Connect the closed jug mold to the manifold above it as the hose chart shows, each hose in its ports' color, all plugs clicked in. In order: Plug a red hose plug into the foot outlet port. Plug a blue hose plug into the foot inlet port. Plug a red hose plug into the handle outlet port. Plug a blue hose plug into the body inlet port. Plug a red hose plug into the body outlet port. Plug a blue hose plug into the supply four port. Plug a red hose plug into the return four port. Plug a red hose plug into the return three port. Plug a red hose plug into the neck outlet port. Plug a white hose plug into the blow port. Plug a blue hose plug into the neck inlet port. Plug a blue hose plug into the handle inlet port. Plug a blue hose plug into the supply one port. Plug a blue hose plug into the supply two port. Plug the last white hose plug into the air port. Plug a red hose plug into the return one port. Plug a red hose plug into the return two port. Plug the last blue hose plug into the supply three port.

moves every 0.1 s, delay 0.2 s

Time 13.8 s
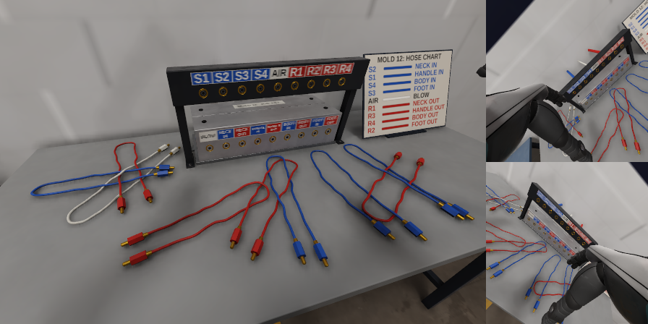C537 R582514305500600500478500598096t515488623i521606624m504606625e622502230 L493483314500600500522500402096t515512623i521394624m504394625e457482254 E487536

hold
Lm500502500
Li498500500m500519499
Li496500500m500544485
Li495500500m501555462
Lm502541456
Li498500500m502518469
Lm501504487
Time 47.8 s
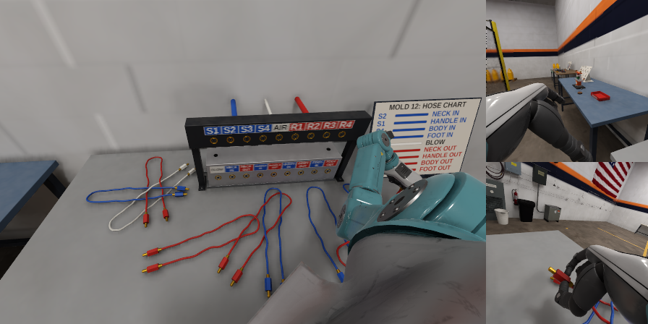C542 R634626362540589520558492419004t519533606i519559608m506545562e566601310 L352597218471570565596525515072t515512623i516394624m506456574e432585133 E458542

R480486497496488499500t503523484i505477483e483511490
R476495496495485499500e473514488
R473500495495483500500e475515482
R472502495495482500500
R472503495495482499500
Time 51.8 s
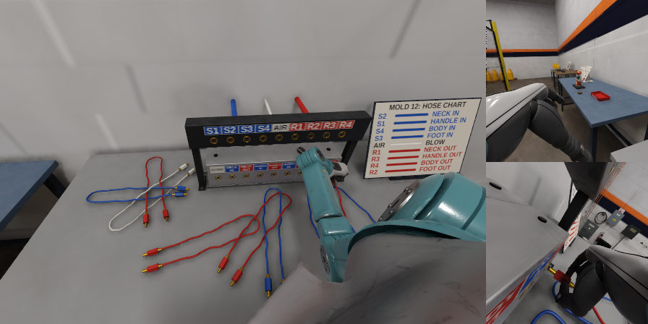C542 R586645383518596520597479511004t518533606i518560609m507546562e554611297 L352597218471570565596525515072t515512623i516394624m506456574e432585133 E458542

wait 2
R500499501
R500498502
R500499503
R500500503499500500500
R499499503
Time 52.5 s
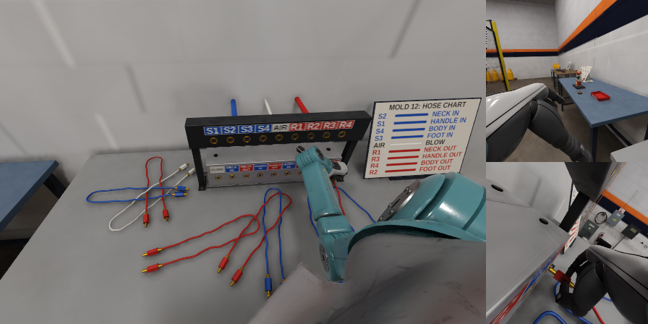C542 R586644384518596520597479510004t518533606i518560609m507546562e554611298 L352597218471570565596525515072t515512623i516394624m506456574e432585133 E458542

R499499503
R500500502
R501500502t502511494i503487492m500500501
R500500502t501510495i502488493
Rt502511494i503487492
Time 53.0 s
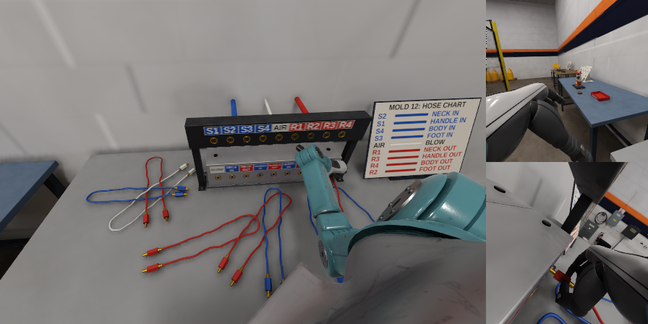C542 R586645385518596520597479511004t518533606i518560609m507546562e554610300 L352597218471570565596525515072t515512623i516394624m506456574e432585133 E458542

R499499502t502514492i503485490
Rt502517490i503483488
Rt502519488i502480486
Rt503521486i504479484
Rt504523484i505477482
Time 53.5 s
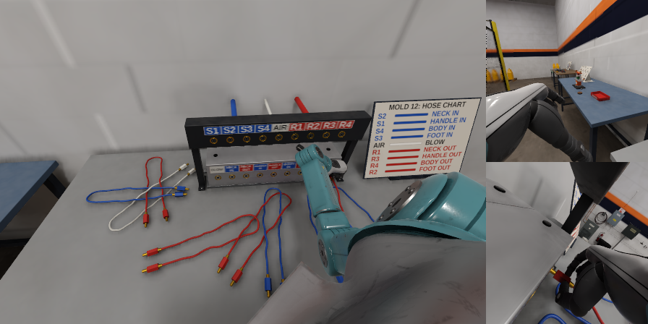C542 R586645385518596519597479511004t518533606i519560609m507546562e554610300 L352597218471570565596525515072t515512623i516394624m506456574e432585133 E458542

Rt504523485
hold
R499500503501500500500
R498501506
R497500508502500501500
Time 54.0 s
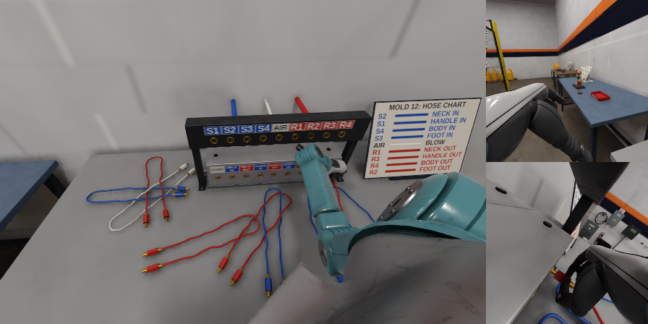C542 R586644385518596520597479511004t518533607i518559608m507546562e554610300 L352597218471570565596525515072t515512623i516394624m506456574e432585133 E458542

R497499508
hold
R498499505
hold
hold
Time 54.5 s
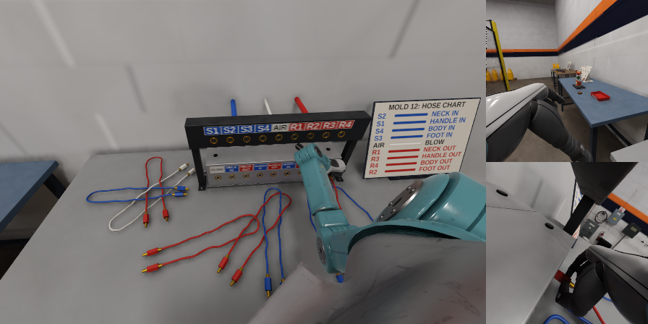C542 R585645387518596521597480510004t518533607i518560608m507546562e553610301 L352597218471570565596525515072t515512623i516394624m506456574e432585133 E458542

R497499506501499503500
R497499508501500504500
R496498510501500498500
R495498511501499493500
R496498511501499499500
R496499512501499507500
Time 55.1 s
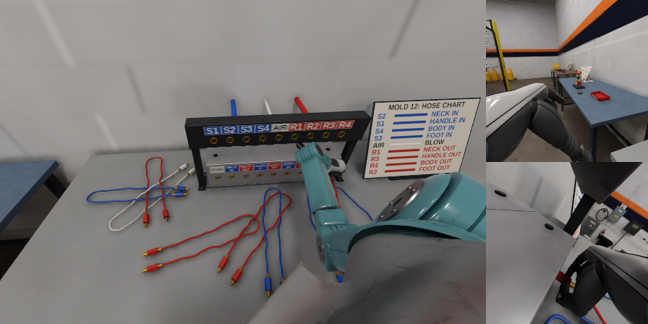C542 R585645388519596521597479509004t517534606i518560608m507546562e553609303 L352597218471570565596525515072t515512623i516394624m506456574e432585133 E458542

R496499512501499502500
R495499510503499493500
R495499508507498495500
R496499507511496502500
R496498506513496504500
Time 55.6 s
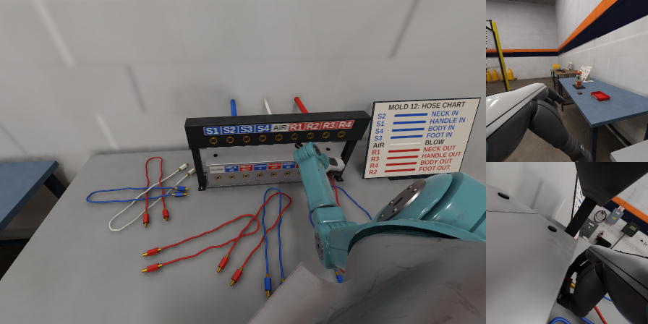C542 R585645389521595524597476508004t516534606i518560609m507546562e552610302 L352597218471570565596525515072t515512623i516394624m506456574e432585133 E458542

R496498505513496503500
R496498505509497501500
hold
hold
R497499503501499500500t503517489i504481487
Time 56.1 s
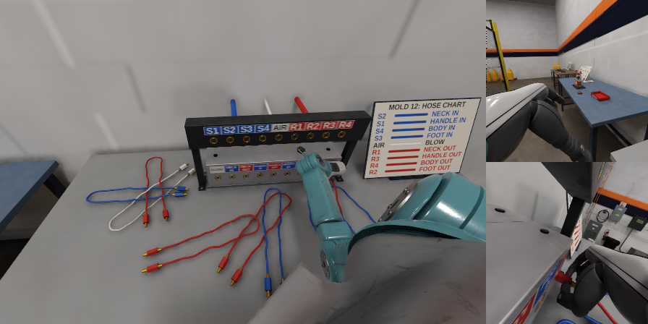C542 R585645389516590541597479508004t516534606i518560609m507546562e554612295 L352597218471570565596525515072t515512623i516394624m506456574e432585133 E458542

R499500500500500500500t501506497i501493497
R499501500t500499500i500501500
Rt500498500
R499501499t500497500i500502500
R500501498t500497501i500502500
R500498492t500495500i499506499m500499502e505502492
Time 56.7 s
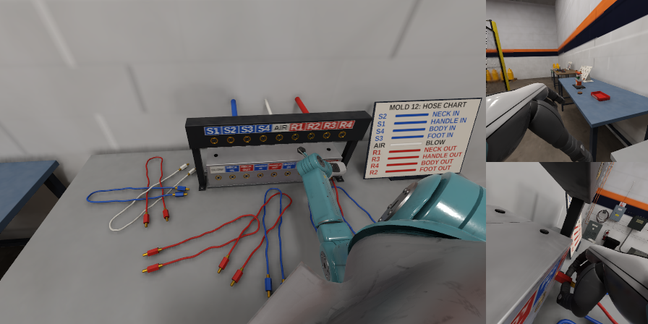C542 R585645389516590541597479508007t516532606i518562609m507546562e554612294 L352597218471570565596525515072t515512623i516394624m506456574e432585133 E458542

R501495485t501493500i499509499m500498506
R502490476t501495500i499506499m500498507
R503484469i500502499m500499507e513504472
R504479465m499500506e523501470
R503478465i500499500e530497472
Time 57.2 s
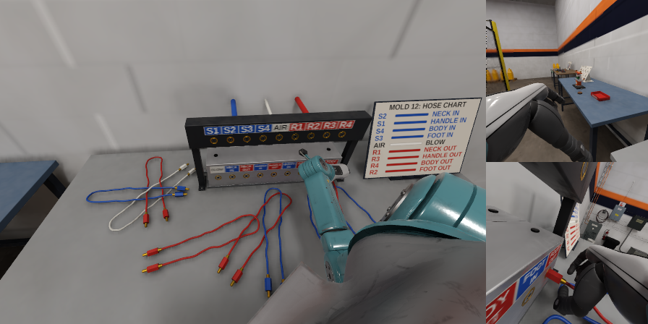C542 R586642381516590541597479508017t516525606i517570608m507543569e558614285 L352597218471570565596525515072t515512623i516394624m506456574e432585133 E458542

R502483473e523497479
R501489483m500500501
R501495492
hold
hold
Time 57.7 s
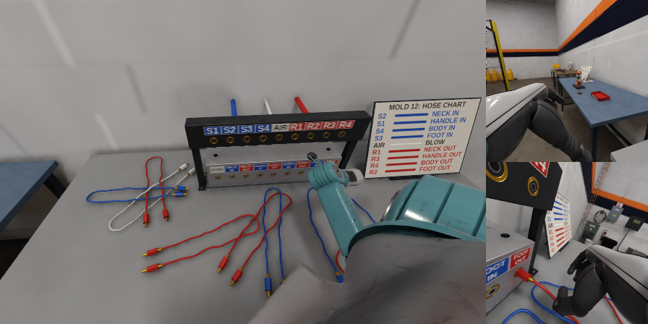C542 R587633367516590541597479508016t517525607i517569608m506543574e566613275 L352597218471570565596525515072t515512623i516394624m506456574e432585133 E458542

hold
B498499502
B491494506
R500500500 B480488513
B470482520
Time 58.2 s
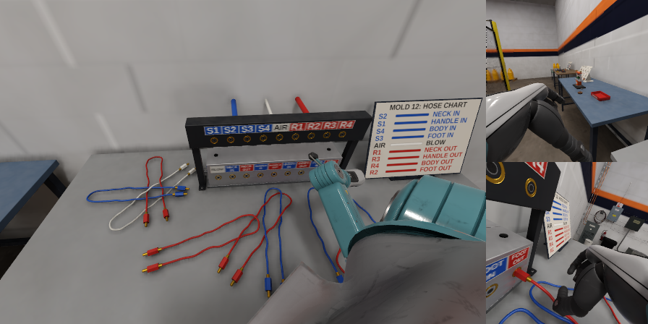C542 R587633367516590541597479508016t517525607i517569608m506543574e567613275 L352597218471571565596525515072t515512623i516394624m506456574e433585132 E458542

B462477526
B455473531
B450470535
B447467537
B446466538
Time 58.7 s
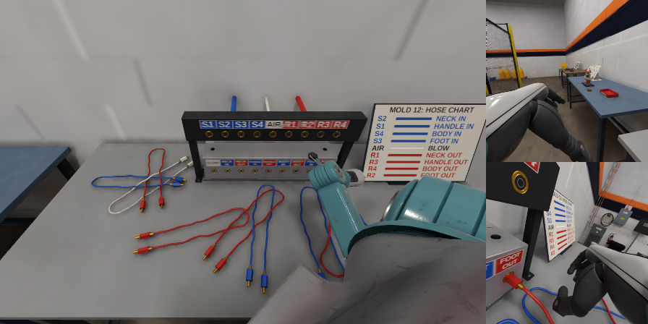C542 R587633367516590541597479508016t517525607i517569608m506543574e566613275 L352597218471570565596525515072t515512623i516394624m506456574e433585133 E458542

B447466538
B450468536
B454471532
B460476528
B467481523
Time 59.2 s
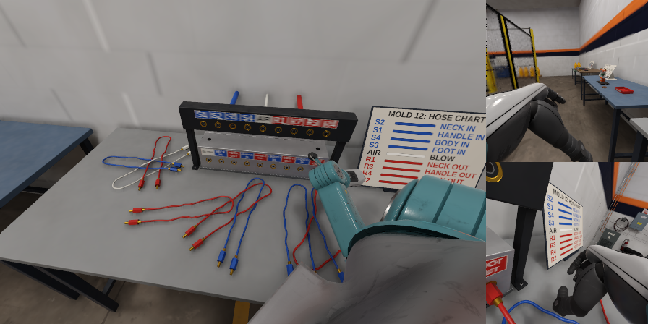C542 R587633367516590541597479508016t517525607i517569608m506543574e566613275 L352596218471570565596526515072t515512623i516394624m506456574e432585133 E458542

B476486517
B486491510
hold
hold
hold
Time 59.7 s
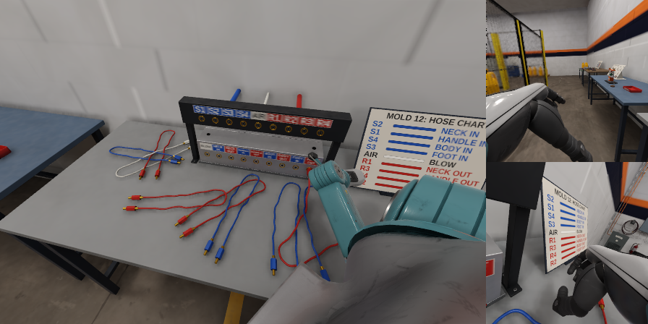C542 R587633367516590541597479508016t517525607i517569608m506543574e566613275 L351596218471570565596526515072t515512623i516394624m506456574e432585133 E458542

hold
hold
hold
hold
R499501500499499500500i500499500
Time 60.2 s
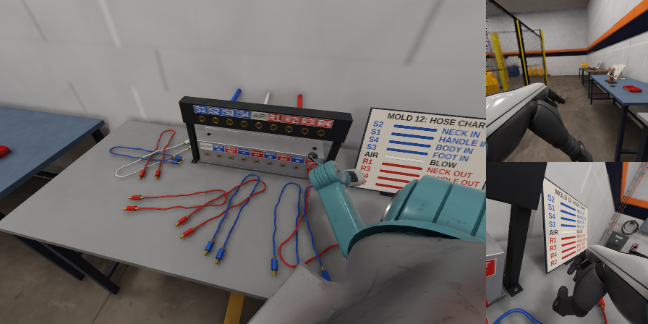C542 R587633367516590541597479508016t517525607i517569608m506543574e566613275 L352597218471570565596525515072t515512623i516394624m506456574e432585133 E458542

R499504499497497500500t501504499i501496499m500500499
R497507498493494501500t500502500i500498500m500500501
R495510497491491501500t501505498i501496498m500500499
R494512497489488501500t500499500i500501500m500500501
R494513496487486501500
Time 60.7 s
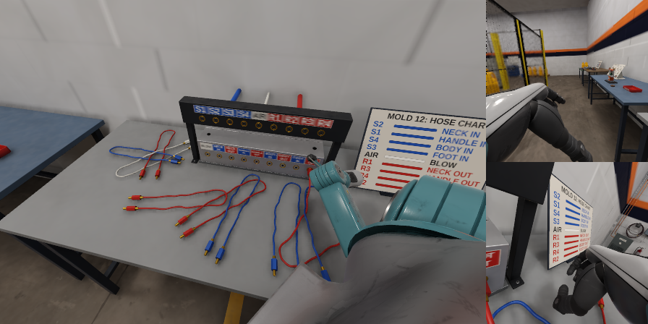C542 R585636366512593534597481518012t517528606i517567607m506543574e568613275 L352597218471570565596525515072t515512623i516394624m506456574e432585133 E458542

R494513495486486502500
R493513494487486502500
R493512494487486502500
R493511494488485502500e515493501
R494511493488485502500
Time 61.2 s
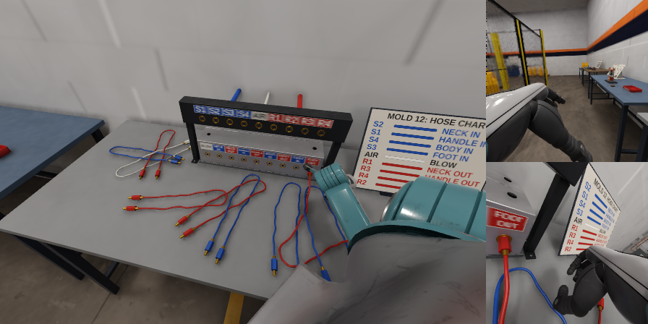C542 R581643362503599512589491546014t517526606i517568607m506543574e573611274 L352597218471570565596525515072t515512623i516394624m506456574e432585133 E458542

R494510492488485502500
R493510491488485502500
R493509491489485502500
R494508490489484503500
R494507490489484503500
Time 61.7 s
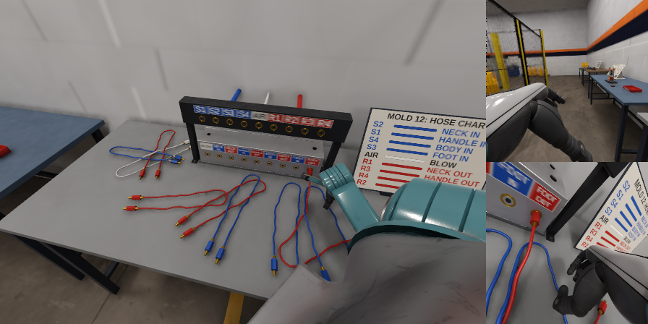C542 R578648357499600491572507569014t517526606i517568607m506543574e580607274 L352597218471570565596525515072t515512623i516394624m506456574e432585133 E458542

R494507490489484503500
R494507490490484503500
R494505490491484503500
R494505488490484503500
R494504488490483504500
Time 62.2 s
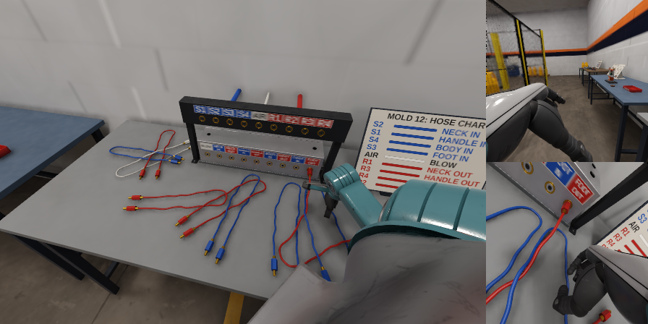C542 R574652350500595470545527585014t517526606i517568607m506543574e586604275 L352597218471570565596525515072t515512623i516394624m506456574e432585133 E458542

R494504488491483504500
R495503488492484504500
R495503488492484505500
R495502488492483505500
R495501489492483505500
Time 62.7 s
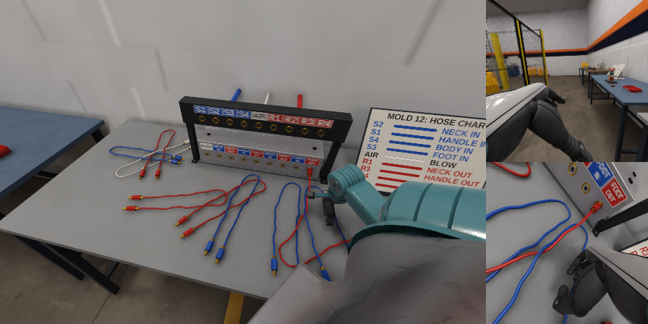C542 R571654343504590456515543589014t517526606i517568607m506543574e591600275 L352597218471570565596525515072t515512623i516394624m506456574e432585133 E458542

R495501488493483505500
R495500488493483506500
R495499488493483506500
R496499488494483506500
R496498488494483507500
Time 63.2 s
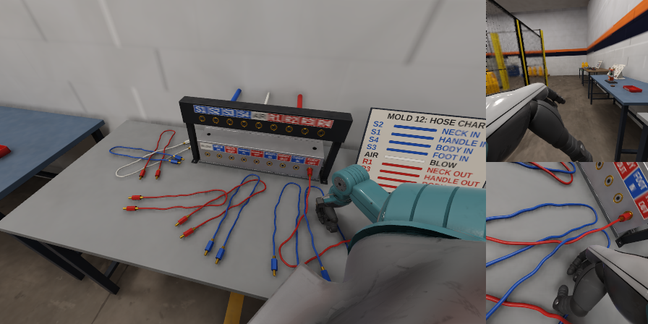C542 R569654337511585448486553583014t517526606i517568607m506543574e595596276 L352597218471570565596525515072t515512623i516394624m506456574e432585133 E458542

R496497488494483508500
R496497488495484508500
R496497488495484508500
R496496488495483508500
R496496488496483509500
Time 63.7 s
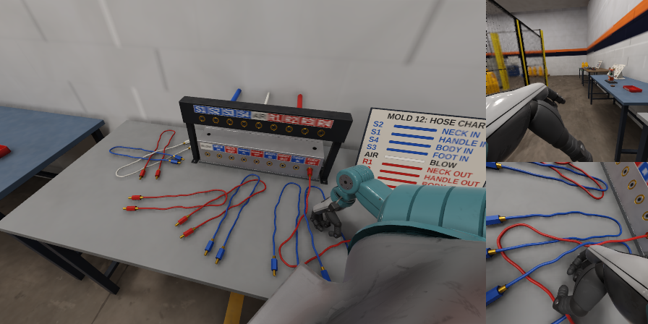C542 R567652331516581444454556568014t517526606i517568607m506543574e599593277 L352597218471570565596525515072t515512623i516394624m506456574e432585133 E458542

R496495489496484509500
R497495489496484509500
R496494489497484510500
R496494489497484511500
R496493490498484511500
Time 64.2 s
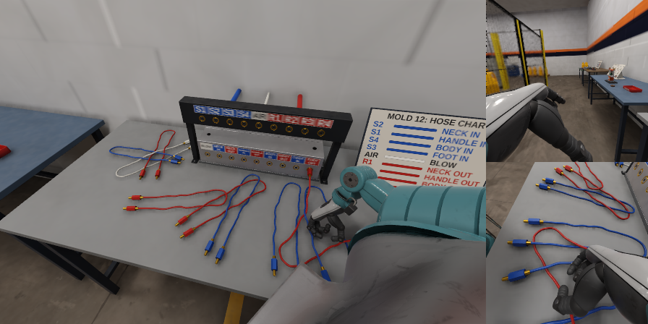C542 R564649324520581445424548544014t517526606i517568607m506543574e601590277 L352597218471570565596525515072t515512623i516394624m506456574e432585133 E458542

R496492490498485512500
R496492490498486512500
R496492491498486512500
R496491491499485513500
R495491491499486513500
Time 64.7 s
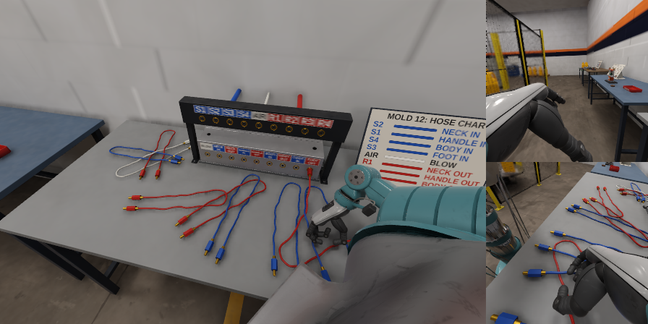C542 R562645319517583447408532521014t517526606i517568607m506543574e602589277 L352597218471570565596525515072t515512623i516394624m506456574e432585133 E458542

R495490492500487513500
R495490493500487514500
R495490493500488515500
R495491493500489514500e503496502
R496498493501490512500e506493503
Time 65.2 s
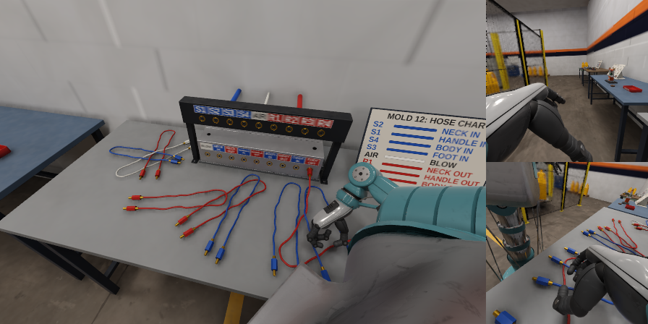C542 R559640315508587451400507497014t517526606i517568607m506543574e602589277 L352597218471570565596525515072t515512623i516394624m506456574e432585133 E458542

R497507492501493509500e503497501
R498515492500496506500
R499520493500498503500
R500518496500499501500
R500512498
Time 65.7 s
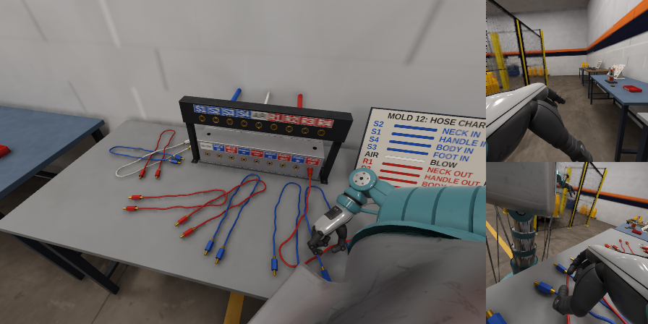C542 R557645311500588453401492485014t517526606i517568607m506543574e602589277 L352596218471570565596525515072t515512623i516394624m506456574e432585133 E458542

R500506499
hold
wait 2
R500503496
R500507492
R500512488501501500500
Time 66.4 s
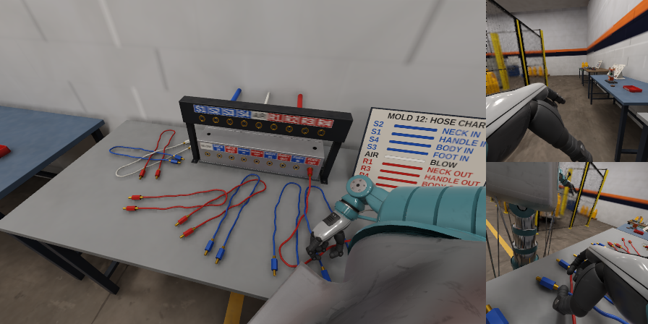C542 R557648311500588453401492485014t517526606i517568607m506543574e602590276 L352596217471570565596525515072t515512623i516394624m506456574e432585133 E458542

R501516485
R501518486
R501516490
R500511495
R500507497
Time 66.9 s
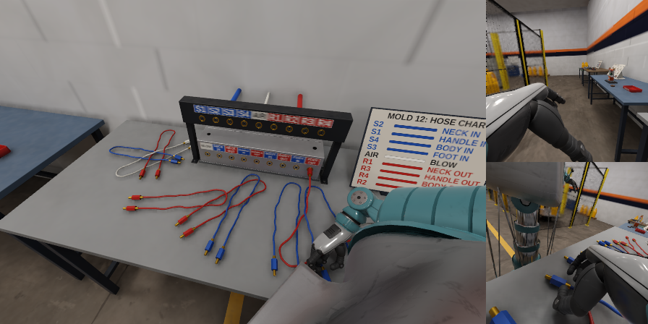C542 R558655304500589453401492486014t517526606i517568607m506543574e600591271 L352596218471570565596525515072t515512623i516394624m506456574e432585133 E458542

R500504499501500500500
hold
hold
Rt500502500i500498500
Rt500504500i500495500
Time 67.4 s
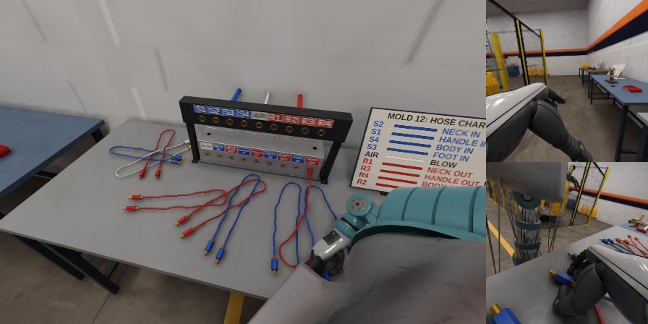C542 R558658303500589454401492486014t517526606i517568607m506543574e600592270 L352596218471570565596525515072t515512623i516394624m506456574e432585133 E458542

hold
Rt500503500i500495500
Rt501502500i501495500
Rt501502500i501495500
Rt500502499i500496498
Rt501511494i502488493m500500498
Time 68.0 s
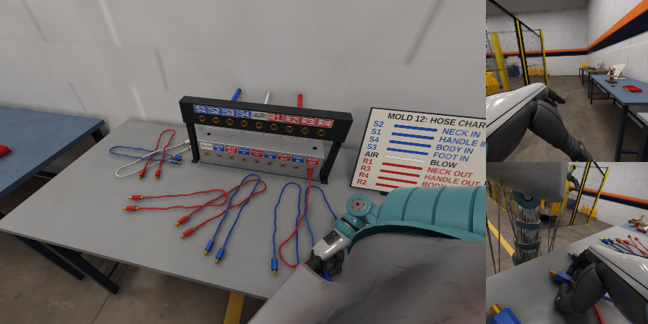C542 R558658303500589454401492486007t518530606i518562608m506543574e600592270 L352596218471570565596525515072t515512623i516394624m506456574e432585133 E458542

Rt502520489i504481487m500500497
Rt503522487i505480486m500500497
Rt503522488i505479487m500500497
Rt503522488m500500497
Rt503523486i505477485m500500497
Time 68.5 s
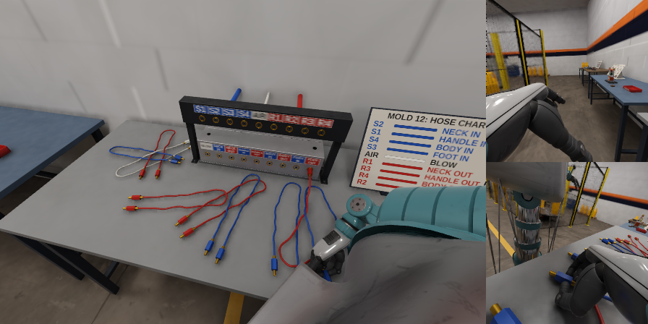C542 R558658303500589454401492486003t518533605i518560607m506543571e600592270 L352596218471570565596525515072t515512623i516394624m506456574e432585133 E458542

Rm500500497
Rm500500497
hold
R500499500m500500497
R500496500
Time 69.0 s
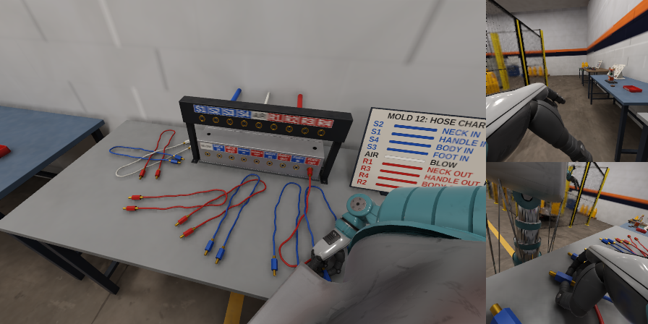C542 R558658303500589454401492486003t518533606i518560608m506543566e600592270 L352596218471570565596525515072t515512623i516394624m506456574e432585133 E458542

R500490500
R500483500t502519489i504479486m500501499
R500475500t502515491i504483489m500501498
R500468500t501511494i503486492
R500462499t500509495i502488493m500501499
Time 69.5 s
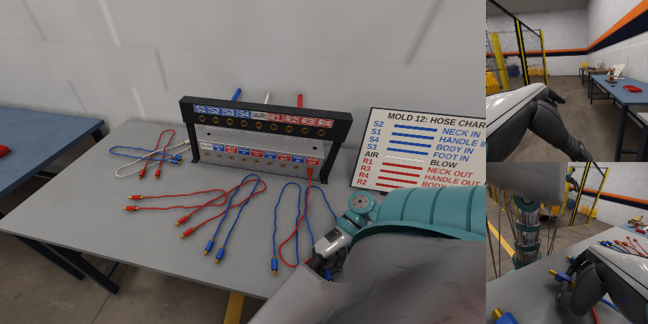C542 R558652303500589454401493486003t518534606i519560608m506544563e602589269 L352596217471570565596525515072t515512623i516394624m506456574e432585133 E458542

R500458499t501512493i503486491
R500458500t501515491i501484489
R500460500t502517490i504482488m500500501
R500466500t502519488i505480486
R500473500t502522486i504478483
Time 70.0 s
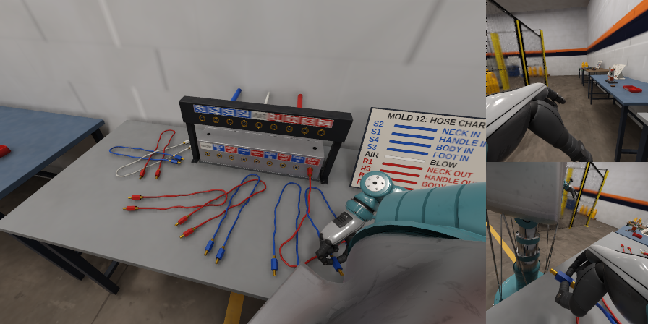C542 R558631303500589455401493486004t518533606i519560608m506545562e607582267 L352596218471570565596525515072t515512623i516394624m506456574e432585133 E458542

R500482500t503523485i505477482
R500489500t502519488i505480485
R500495500t501516491i504483489m500501498
Rt501511494i503487492
Rt500509495i502488493
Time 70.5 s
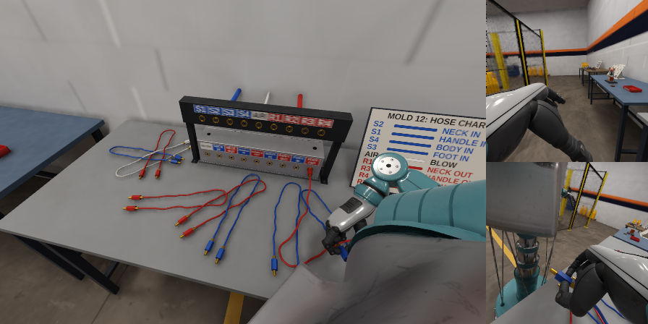C542 R558620303500589454401493486003t518534606i518559608m506545563e609580267 L352596217471570565596525515072t515512623i516394624m506456574e432585133 E458542

R500500500m500500501
hold
B502501499
B506505495
B512510491
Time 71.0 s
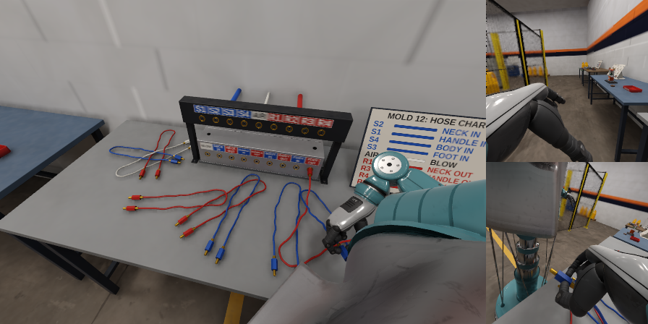C542 R558620303500589454401493486004t518533606i518559608m506546562e609580267 L352596218471570565596525515072t515512623i516394624m506456574e432585133 E458542

B519516486
B526520481
B531525476
B536529473
B541532470
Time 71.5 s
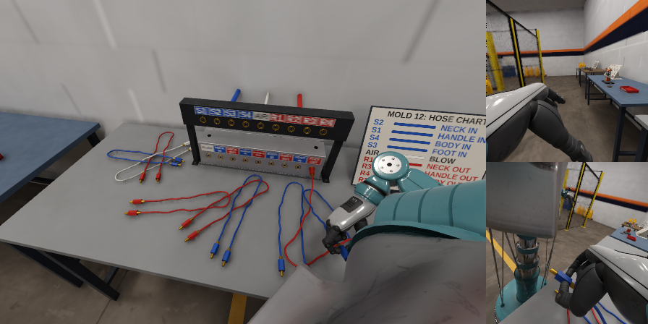C542 R558620303500589454401492486004t518533606i518559608m506546562e607580267 L352596218471570565596525515072t515512623i516394624m506456574e429585134 E458542

B545535467
B549537464
B552539461
B553541460
B554542460
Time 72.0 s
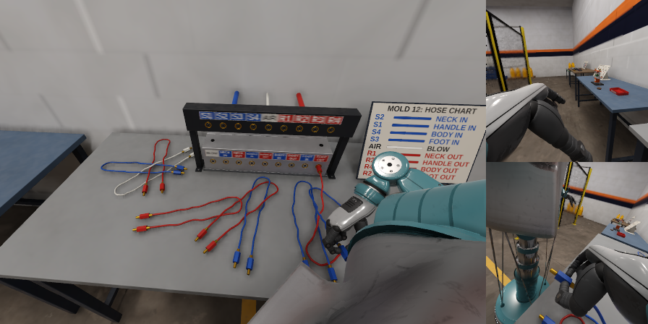C542 R558620303500589454401492486004t518533606i518559608m506546562e606580266 L352596218471570565596525515072t515512623i516394624m506456574e427585135 E458542

B555542460
B554541460
B553540460
B551538462
B548537465
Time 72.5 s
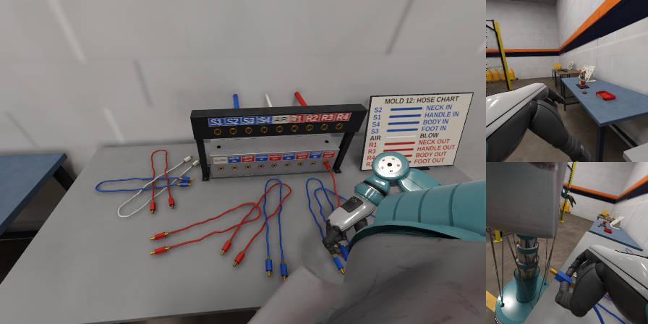C542 R558620303500589454401493486004t518533606i518559608m506546562e606580266 L352596218471570565596525515072t515512623i516394624m506456574e427585134 E458542

B544534467
B539531470
B534527474
B529523478
B523519482
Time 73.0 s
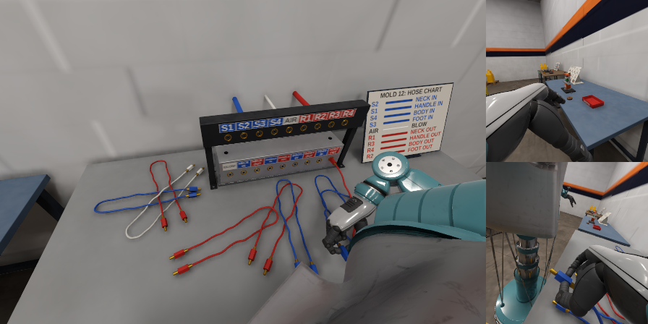C542 R558620303500589454401493486004t518533606i518559608m506546562e607580267 L352597218471571565596525515072t515512623i516394624m506456574e430585134 E458542

B517514487
B511509492
hold
hold
hold
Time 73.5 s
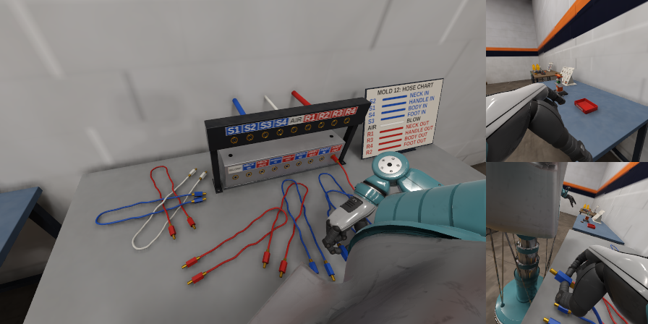C542 R558620303500589454401493486004t518533606i518559608m506546562e609580267 L352597218471570565596525515072t515512623i516394624m506456574e433585133 E458542

hold
hold
hold
hold
R501500501500501500500
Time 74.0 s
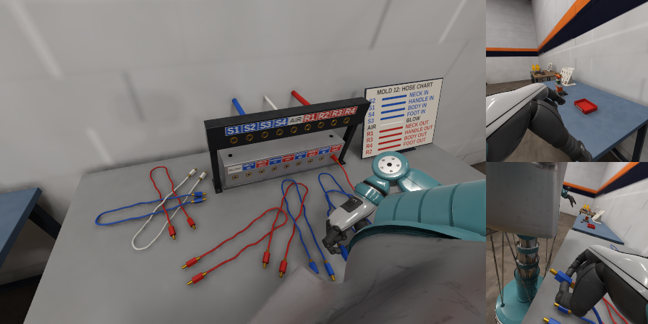C542 R558620303500589454401493486004t518533606i518559608m506546562e609580267 L352596217471570565596525515072t515512623i516394624m506456574e432585133 E458542

R501500503500503500500
R503500505501507499500
R505500507501510499500
R507501510501513499500
R508501513502515498500
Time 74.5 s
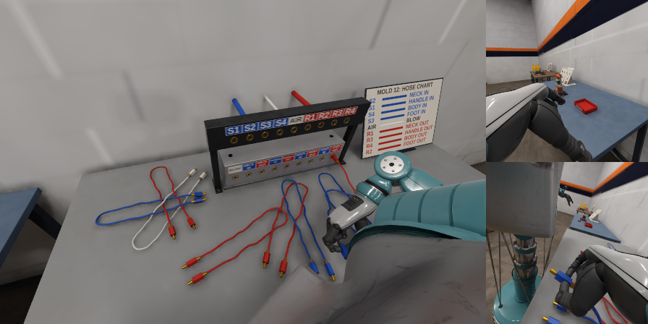C542 R559620305497589455400493493004t518533606i518559608m506546562e609580265 L352596217471570565596525515072t515512623i516394624m506456574e432585133 E458542

R509501514502517498500
R509501514502519498500
R509501515502519498500
R509501516502519498500
R509501515502519498500
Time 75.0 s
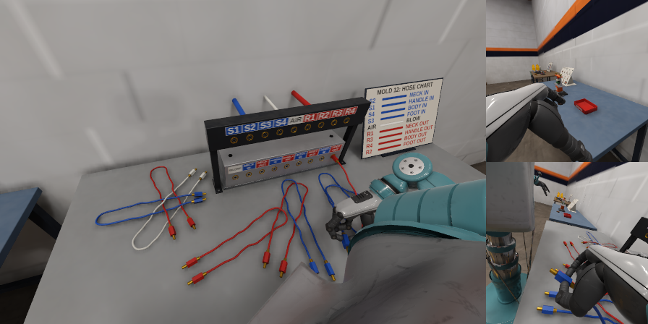C542 R563621313486591461404497527004t518533606i518559608m506546562e607581259 L352596218471570565596525515072t515512623i516394624m506456574e432585133 E458542

R509501514502519498500
R509500515502519498500
R509501515502519498500
R509501515502519498500
R509501514502519498500
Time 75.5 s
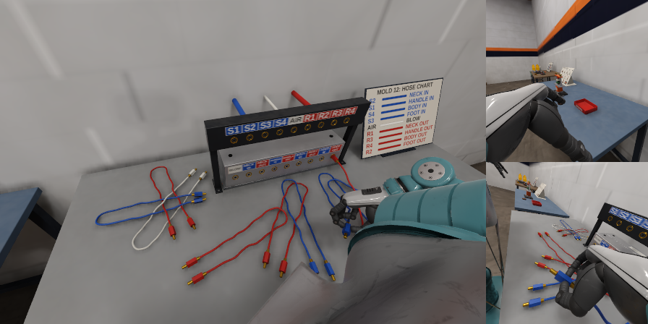C542 R567621320477592469417498556004t518533606i518559608m506546562e605583254 L352596218471570565596525515072t515512623i516394624m506456574e432585133 E458542

R509500514502519498500
R508501514502519498500
R508501515503519498500
R508501515503519498500t499509496i503488492
R508501514502519498500
